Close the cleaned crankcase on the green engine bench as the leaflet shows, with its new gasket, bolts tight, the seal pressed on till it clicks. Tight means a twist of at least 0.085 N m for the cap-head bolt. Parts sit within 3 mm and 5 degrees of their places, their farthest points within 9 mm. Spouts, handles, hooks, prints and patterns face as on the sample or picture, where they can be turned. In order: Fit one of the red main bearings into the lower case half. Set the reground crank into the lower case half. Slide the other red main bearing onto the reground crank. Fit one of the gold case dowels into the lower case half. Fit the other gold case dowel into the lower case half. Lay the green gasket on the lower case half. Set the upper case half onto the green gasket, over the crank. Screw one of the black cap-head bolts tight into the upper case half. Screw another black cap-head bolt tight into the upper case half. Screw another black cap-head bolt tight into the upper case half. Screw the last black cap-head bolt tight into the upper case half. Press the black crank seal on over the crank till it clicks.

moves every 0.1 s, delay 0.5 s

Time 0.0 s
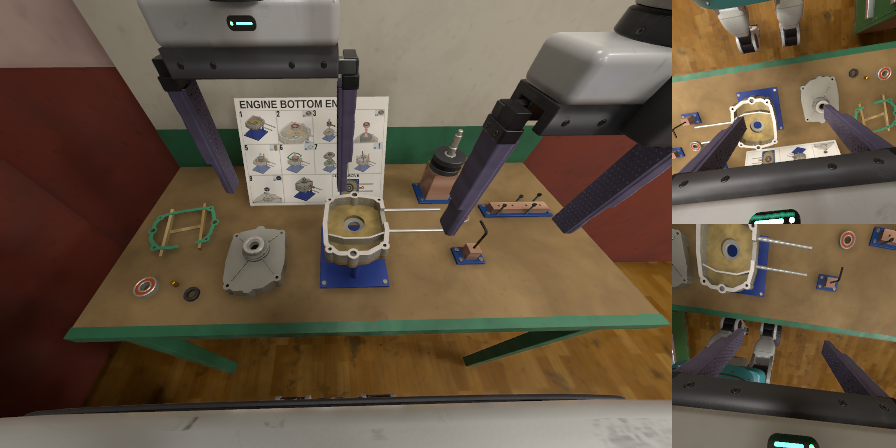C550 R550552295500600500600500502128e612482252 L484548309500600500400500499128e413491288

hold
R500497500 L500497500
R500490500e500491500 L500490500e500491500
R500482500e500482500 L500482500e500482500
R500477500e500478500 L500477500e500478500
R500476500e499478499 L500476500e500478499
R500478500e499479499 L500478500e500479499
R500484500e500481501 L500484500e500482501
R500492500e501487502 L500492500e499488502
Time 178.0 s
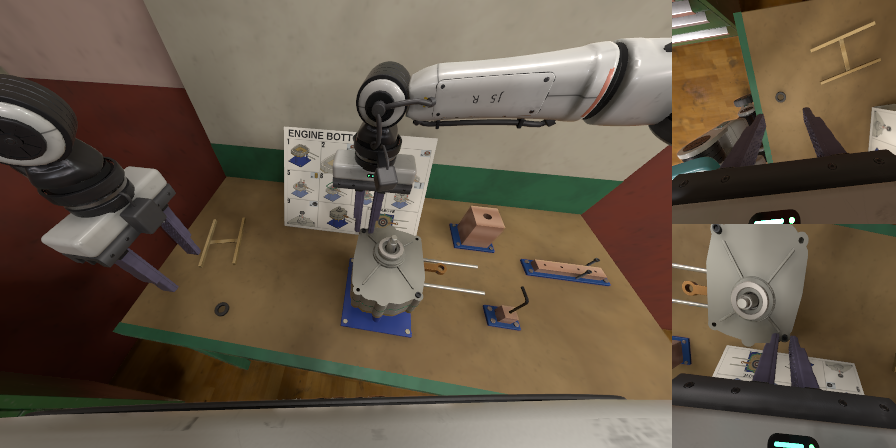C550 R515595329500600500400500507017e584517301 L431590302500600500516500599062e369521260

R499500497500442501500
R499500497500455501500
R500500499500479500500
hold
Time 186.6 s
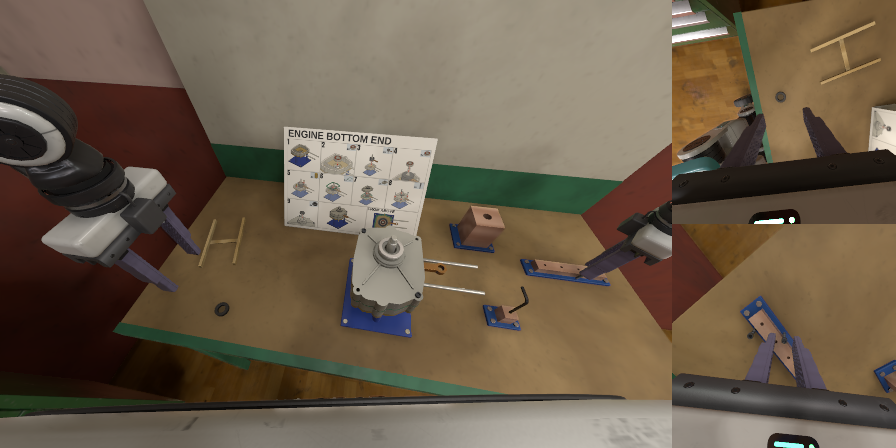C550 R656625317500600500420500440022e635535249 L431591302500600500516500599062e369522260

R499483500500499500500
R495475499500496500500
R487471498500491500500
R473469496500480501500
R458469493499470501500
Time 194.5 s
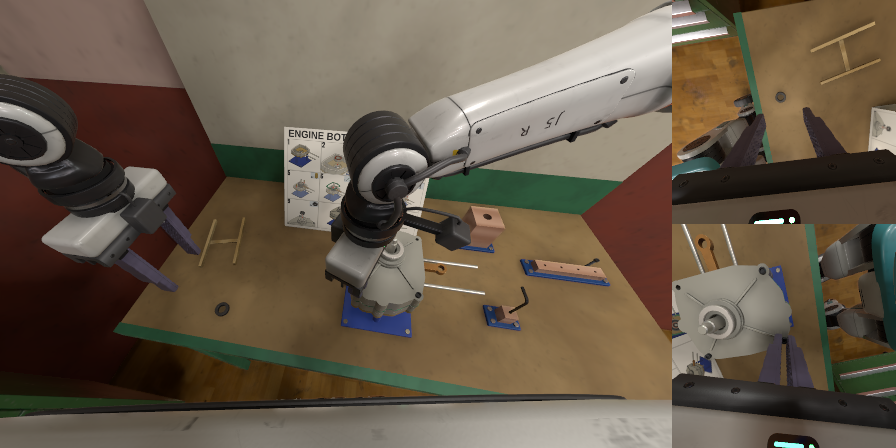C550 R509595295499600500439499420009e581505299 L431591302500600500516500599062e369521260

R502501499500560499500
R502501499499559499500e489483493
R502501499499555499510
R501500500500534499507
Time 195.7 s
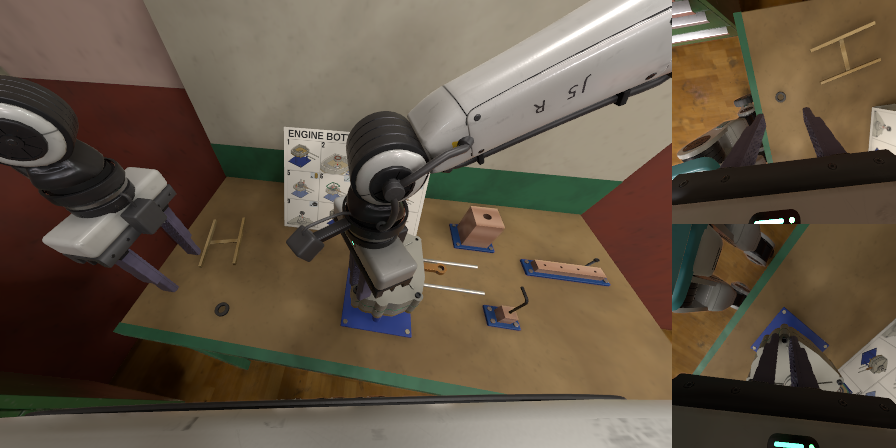C550 R510595294500600500462500593016e575490292 L431591302500600500516500599062e369521259

R499498500499444500500
R500500500500443500500
R500500500500443501500
R500500500500443501500e505512504
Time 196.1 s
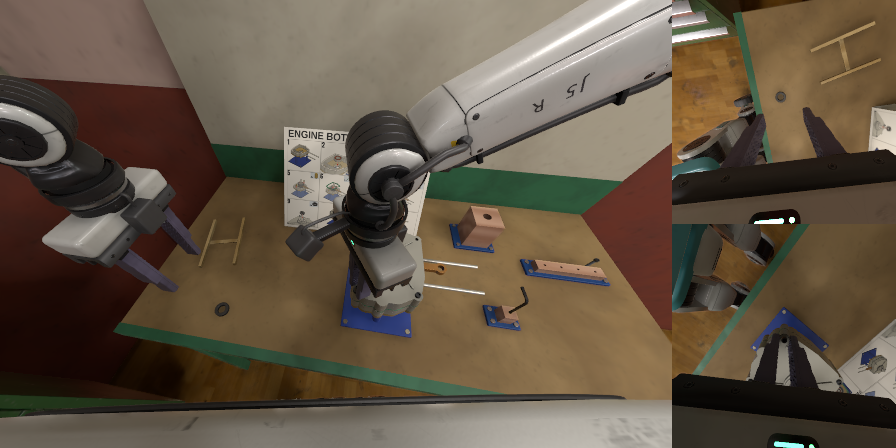C550 R510595294500600500462500593016e575490292 L431591302500600500516500599062e369521260

R500500500500443500500
R499500499500443500500
R500500500499443500500
R501500500499443500500e503511504
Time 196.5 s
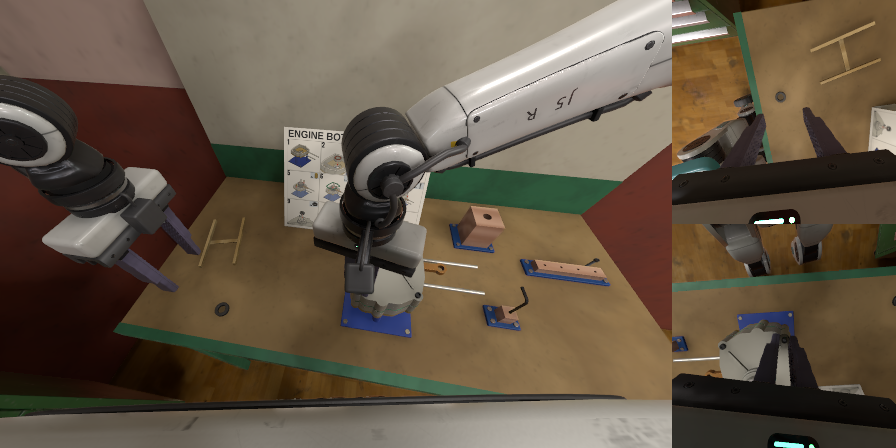C550 R509594294500600500404500526016e578497296 L431591302500600500516500599062e369521259

R500500500500443500500
R500501500500443500500
R500501500500443500500
R500500500499443501500e503510502
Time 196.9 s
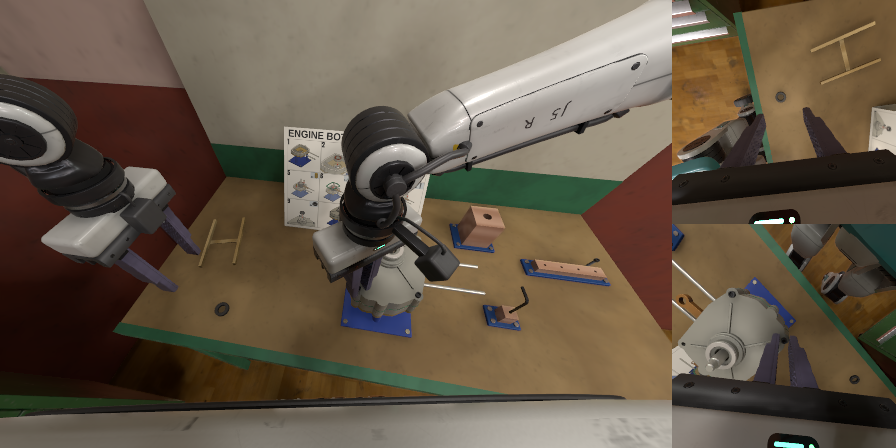C550 R509594294500600500418500443016e580502298 L431591302500600500516500599062e369521259

R500500500499443500500
R500500500500443500500
R499500500500443500500e501507502
R500500500499443500500
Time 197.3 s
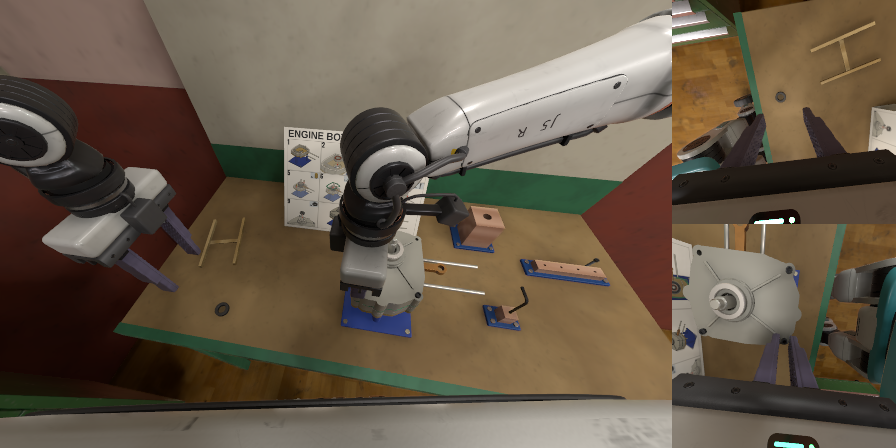C550 R509594294500600500492500400016e582508300 L431591302500600500516500599062e369521260

R500500500499443500500
R500500500500443500500e501507502
R500500500500443500500
R500500499500443500500
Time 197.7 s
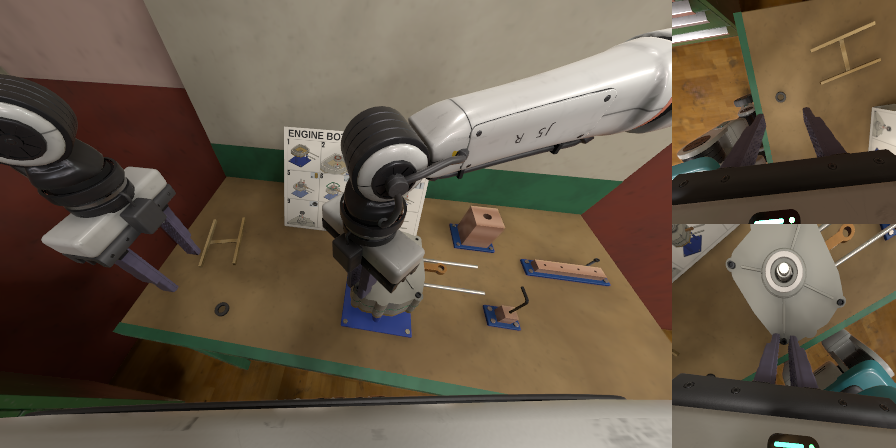C550 R509594294500600500571500430016e583512301 L431591302500600500516500599062e369521259

R500500500500443500500e501506501
R500500500499443500500
R500501500499443500500
R500501500500447500500e501504501
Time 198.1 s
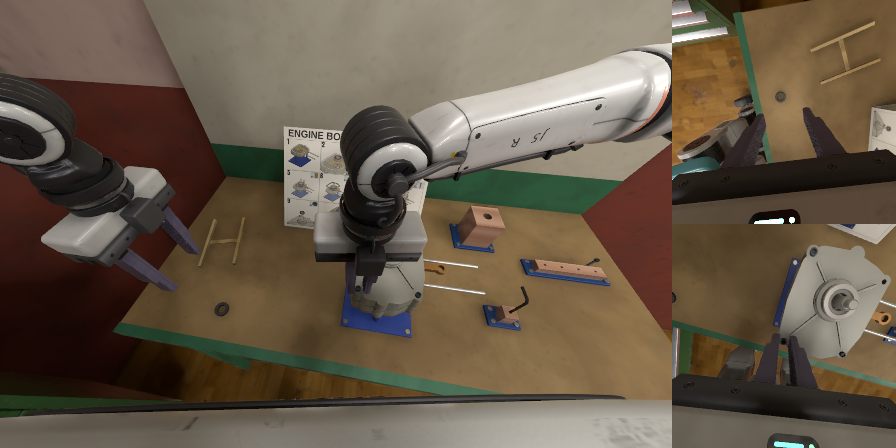C550 R509594295500600500599500510016e583516302 L431590302500600500516500599062e369521259

R500501500500468500500
R500500500500489500500
R500500500
hold
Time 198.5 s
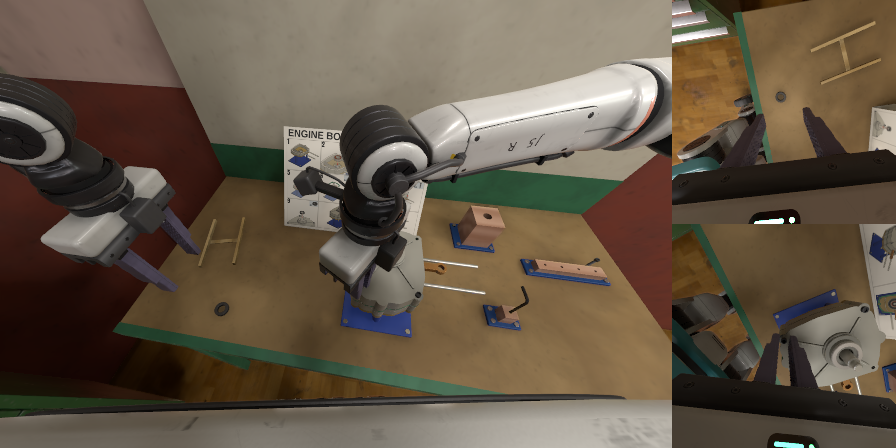C550 R509594294500600500555500583016e583519302 L431590302500600500516500599062e369521259

hold
hold
R500501500500500500484
hold
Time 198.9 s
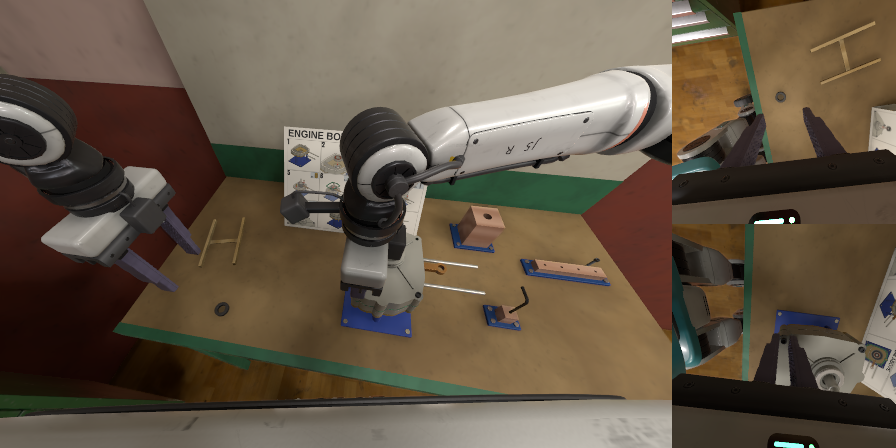C550 R509594294500600500518500598016e584520302 L431590302500600500516500599062e369521259

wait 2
R500500500500505500500
R500500500500525500500
R500500500500546500500
R500500500501555500500
R500500500501556500500e499490498
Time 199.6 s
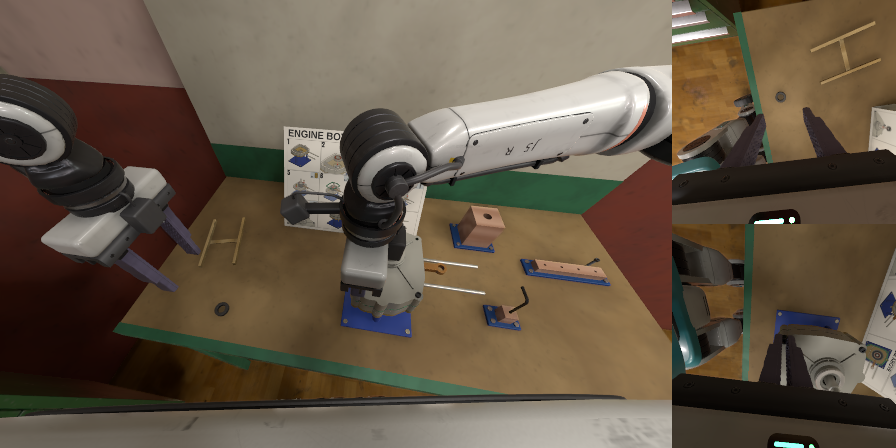C550 R509594294500600500518500598008e584521303 L431590302500600500516500599062e369521260

R500500500500557500500
R500500500500557499500
R500500501500557499500
R500500501500557500500e499491498
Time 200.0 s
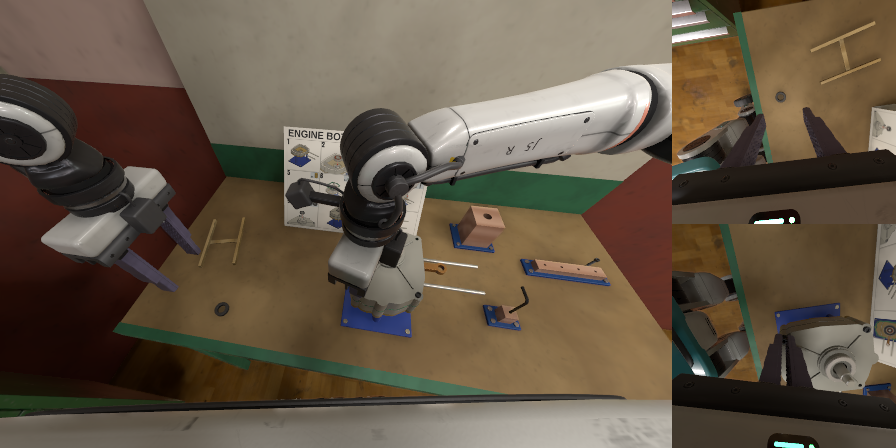C550 R509594294500600500553500585008e584520302 L431590302500600500516500599062e369521260

R500500501501557500500
R500500501501557499500
R500500501500557499500
R500500501500557500500e498489497
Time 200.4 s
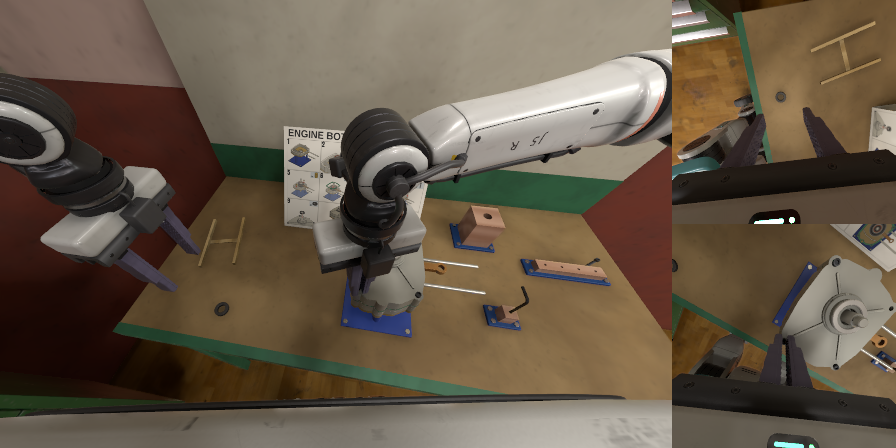C550 R509594294500600500597500524008e583517302 L431590302500600500516500599062e369521259

R500500501501557500500
R501500500501557499500
R501500500500557499500
R501500500500557499500e497489497
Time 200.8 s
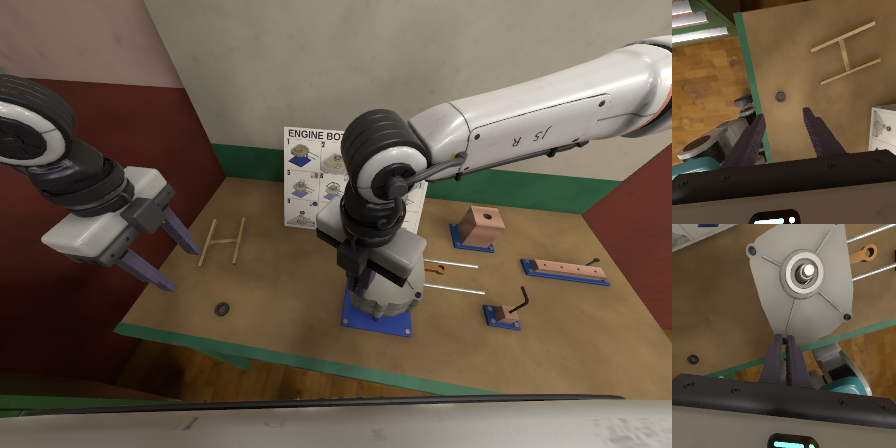C550 R509594294500600500574500433008e583513301 L431590302500600500516500599062e369521260

R501500500501557499500
R501500500501557499500
R501500500500557499500e495487496
R501500500500556499500
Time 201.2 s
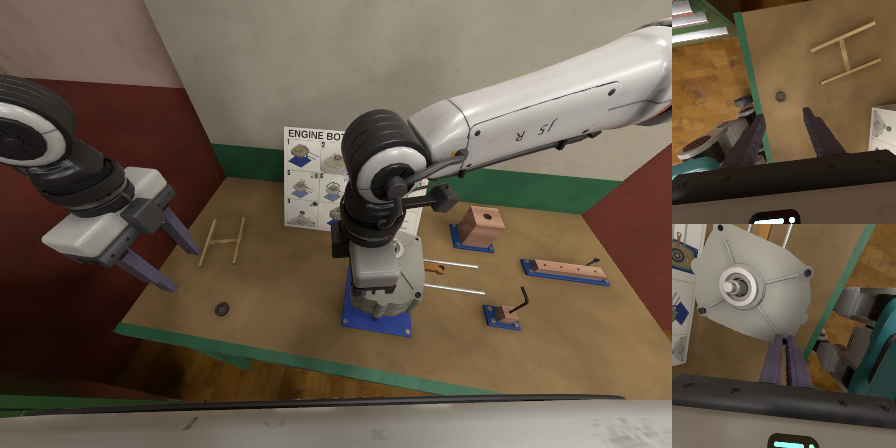C550 R509595294500600500506500400008e582509300 L431591302500600500516500599062e369521260

R501500500500556499500
R501500500500557499500
R500500500500557499500e492484493
R500500500500557499500
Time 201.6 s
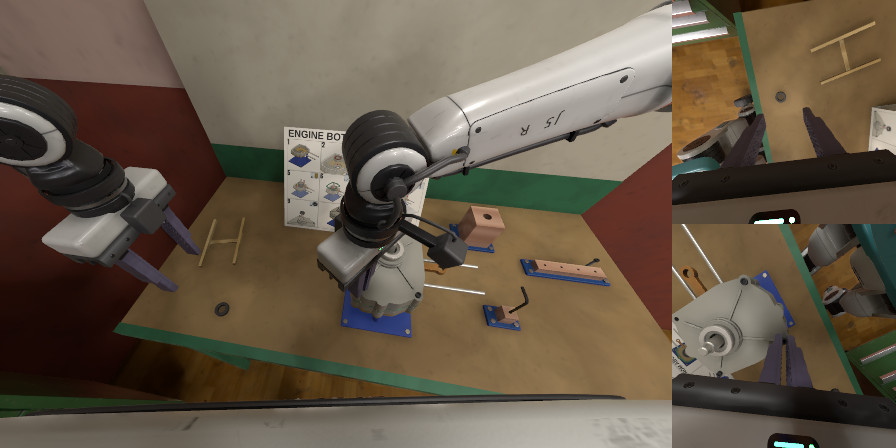C550 R509595294500600500420500440008e581505299 L431591302500600500516500599062e369521260

R500500500500557499500
R500500500500553499510
R500500501500533499509
R500499501500511499500
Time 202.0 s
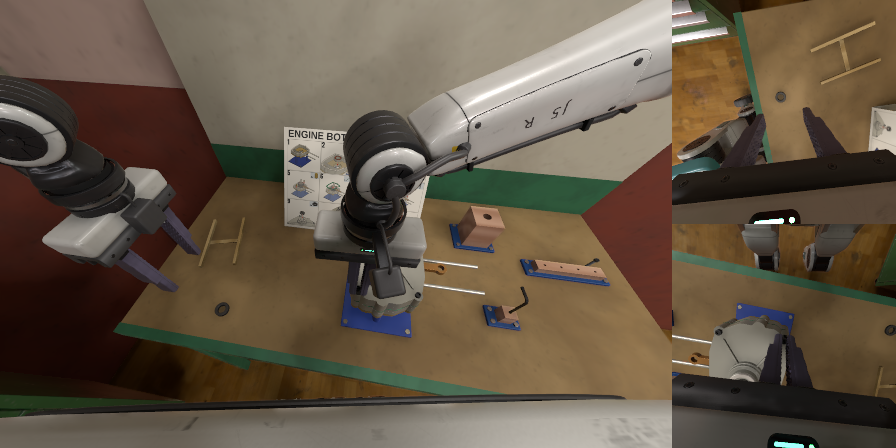C550 R509595294499600500403499523008e579500297 L431591302500600500516500599062e369521260

hold
hold
hold
hold
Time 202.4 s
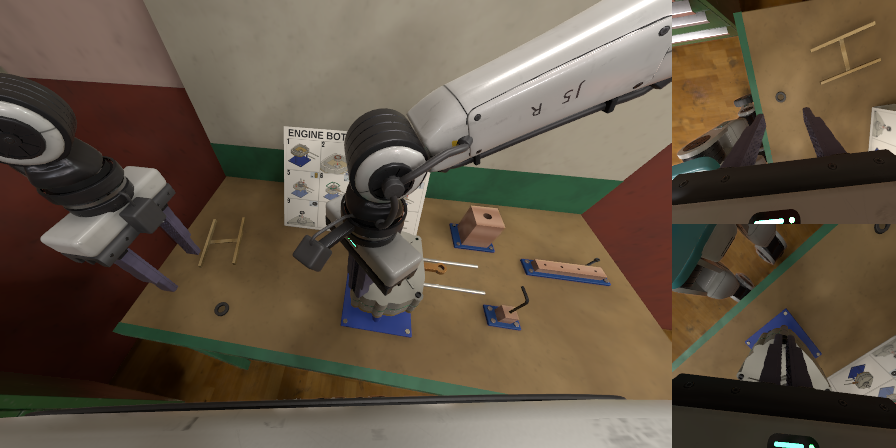C550 R509594294499600500453500588008e576492293 L431590302500600500516500599062e369521260

hold
R501500499500476500500
R501499499500451500500
R500499500500443500500
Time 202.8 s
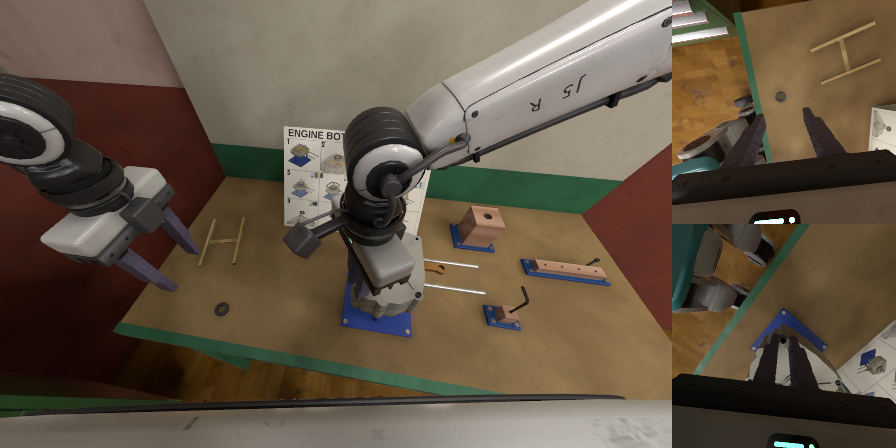C550 R509594295500600500462500592017e576491293 L431590302500600500516500599062e369521259

R500500500500443500500e506513506
R500500500499443500500
R500500500499443500500
R500500500500444501500e505511504
R500500500500443501500
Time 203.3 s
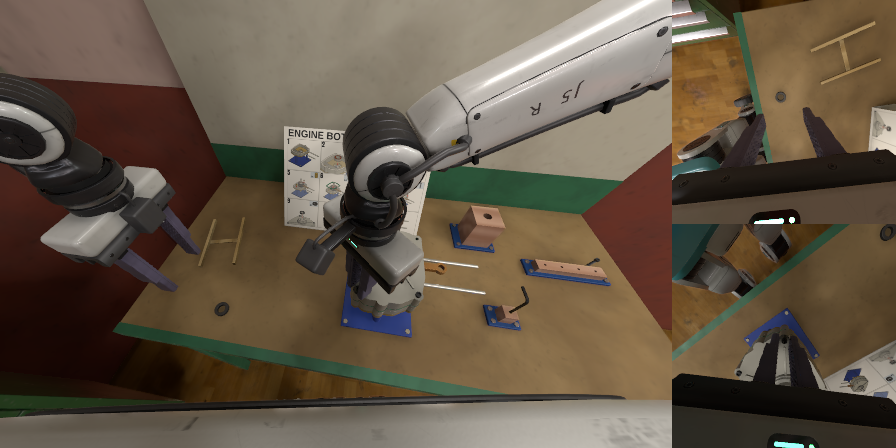C550 R509594294500600500431500572017e577494294 L431590302500600500516500599062e369521259

R500500500500443500500
R500500500499443500500
R500500500499443500500e502509503
R500500500500443500500
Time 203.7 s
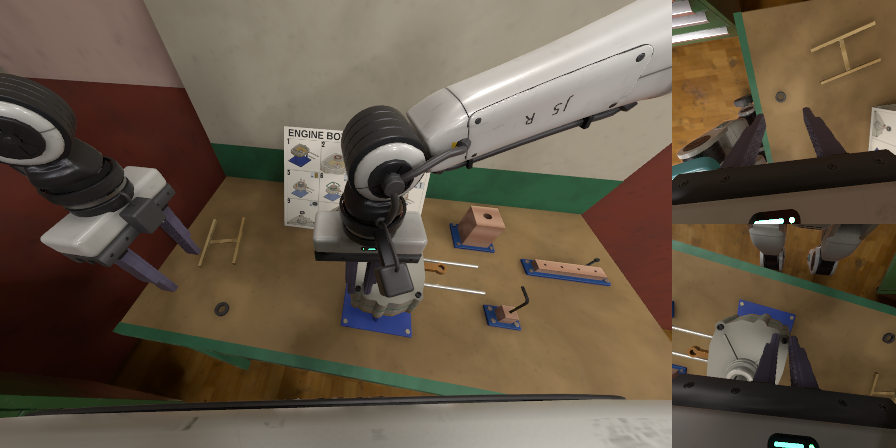C550 R510594294500600500400500493017e580501297 L431590302500600500516500599062e369521259

R499500500500443500500
R500500500499443500500
R500501500499443500500e502508502
R500500500500443501500
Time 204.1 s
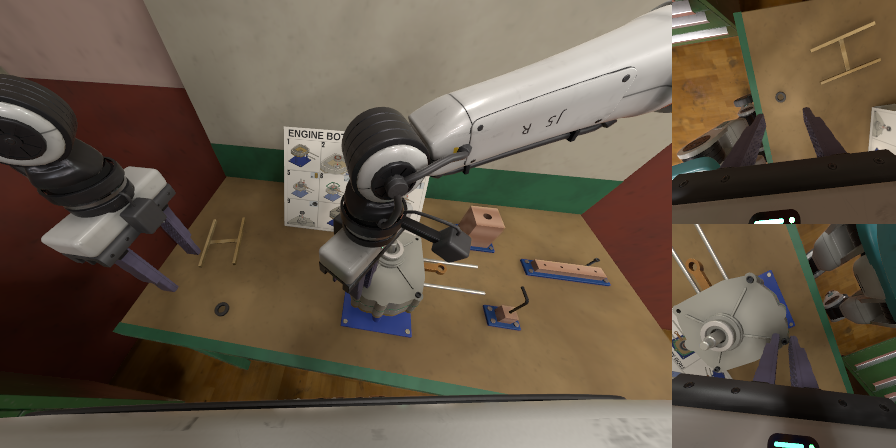C550 R510594294500600500441500419017e582507299 L431590302500600500516500599062e369521259

R500500499500443501500
R500500500500443500500
R500500500500443500500e499507502
R500500500499443500500
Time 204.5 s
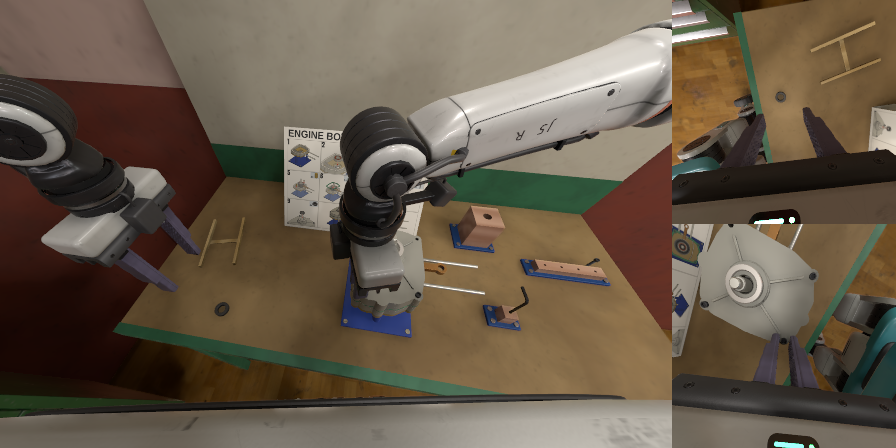C550 R510594294500600500525500403017e582511301 L431591302500600500516500599062e369521259

R500500500500443500500
R500500500500444500500e499505501
R500500500500443500500
R500501500500443500500
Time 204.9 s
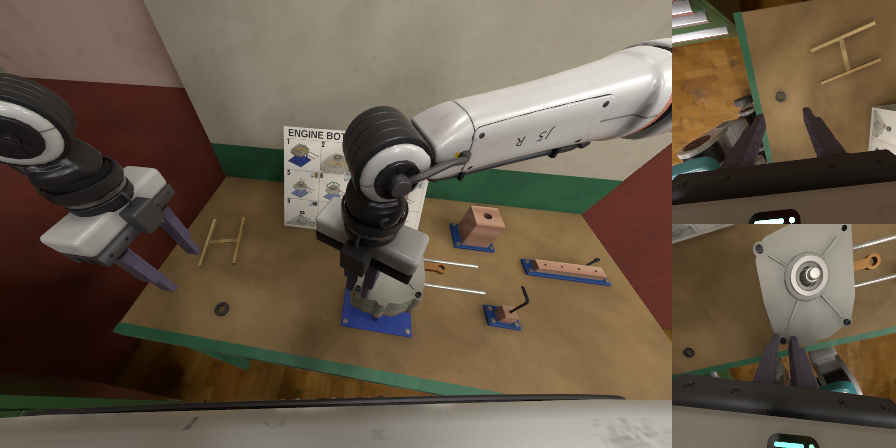C550 R510594294500600500591500457017e583515301 L431590302500600500516500599062e369521259

R500501500500443500500e499504501
R500501500500447500500
R500501500500467500500
hold
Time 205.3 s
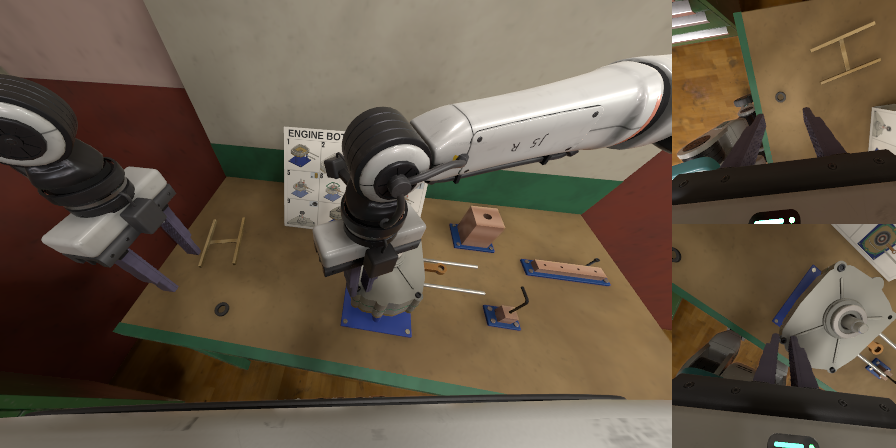C550 R509594294500600500591500542017e584518302 L431590302500600500516500599062e369521259

hold
hold
R499499500
R499499500500500500484
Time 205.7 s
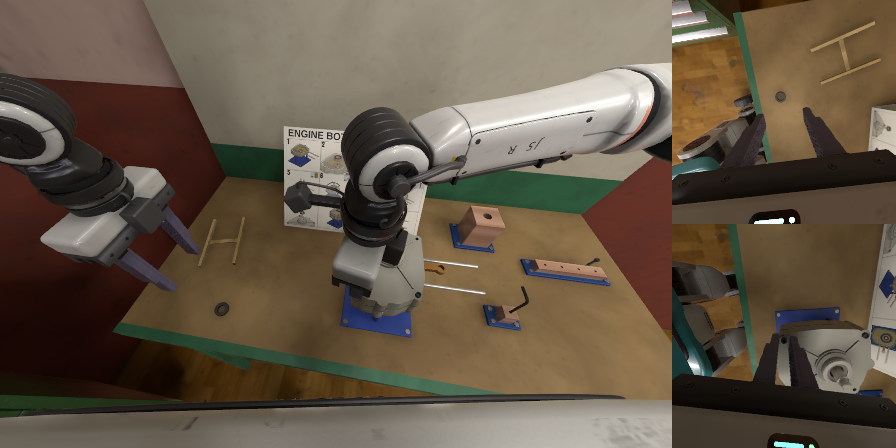C550 R509594294500600500528500596017e584521302 L431590302500600500516500599062e369521259

hold
hold
hold
hold
hold
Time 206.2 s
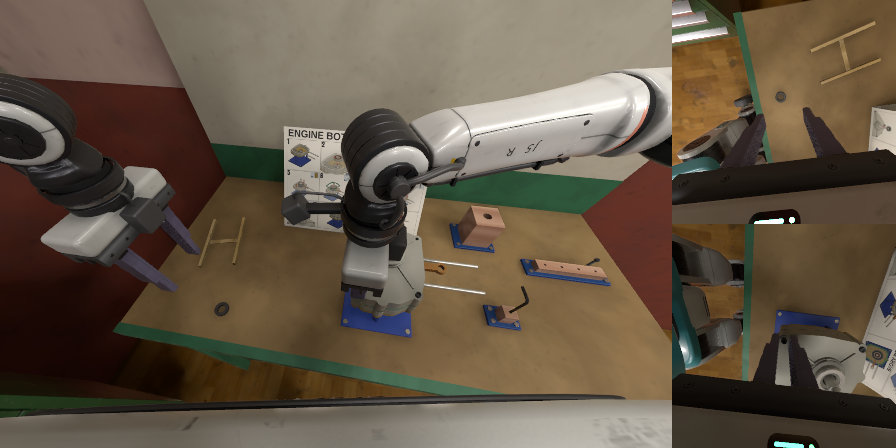C550 R509594294500600500518500598017e584521303 L431590302500600500516500599062e369521259

R500500500500504500500
R500500500500524500500
R500500500500546500500
R500500500500555500500e499494499
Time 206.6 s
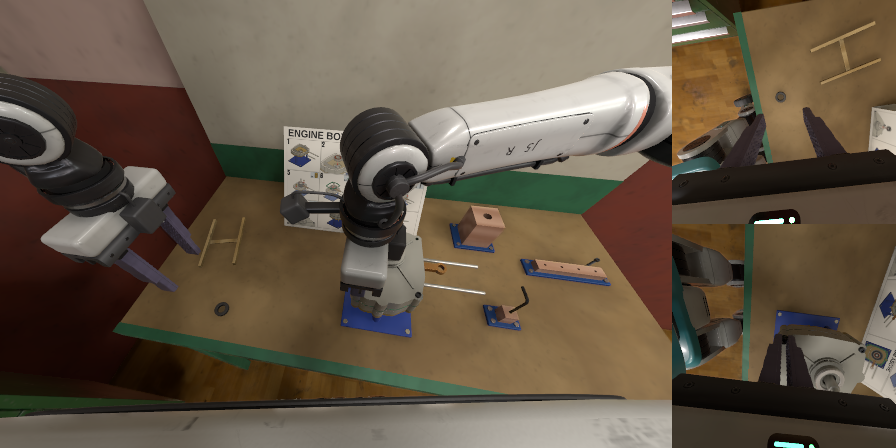C550 R509594294500600500518500598009e584521303 L431590302500600500516500599062e369521259

R500500500500557500500
R500500500500557499500
R500500500500557499500e498492499
R500500500501557500500
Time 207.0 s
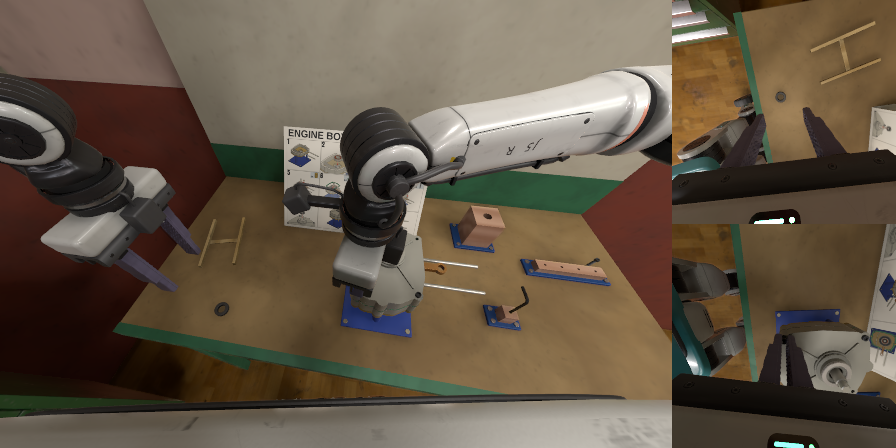C550 R509594294500600500543500590009e584521303 L431590302500600500516500599062e369521259

R500500500501557500500e499491498
R500500500500557500500
R500500500500557500500
R500500500500557500500e498489497
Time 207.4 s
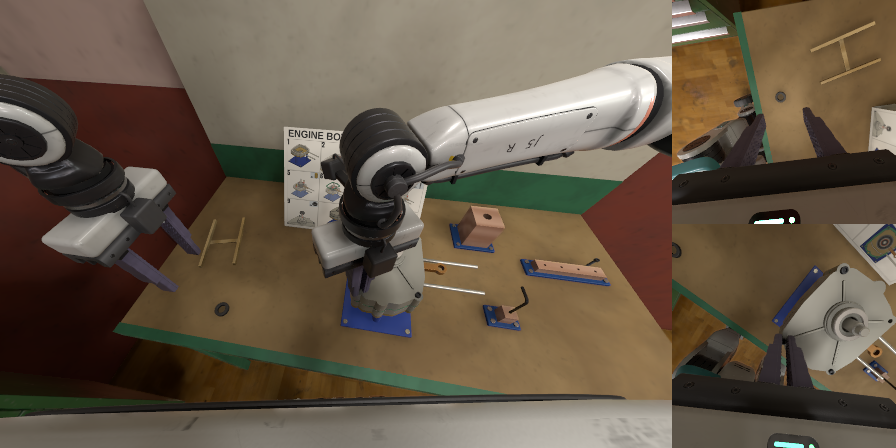C550 R509594294500600500597500525009e583519302 L431591302500600500516500599062e369521259

R500500500500556500500
R500500500500556499500
R500500500500557499500
R500500500500557500500
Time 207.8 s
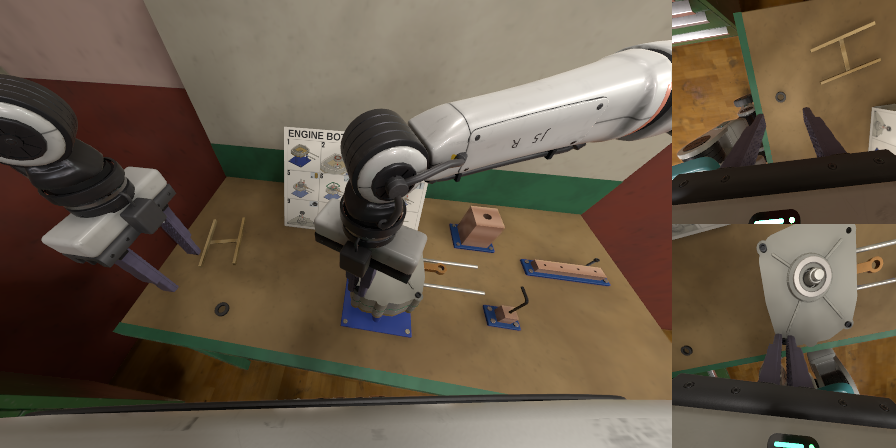C550 R509594294500600500581500441009e583515301 L431591302500600500516500599062e369521260

R500500500501557500500e498489497
R500500500501557500500
R500500501500557499500e496487496
R500500501500557499500
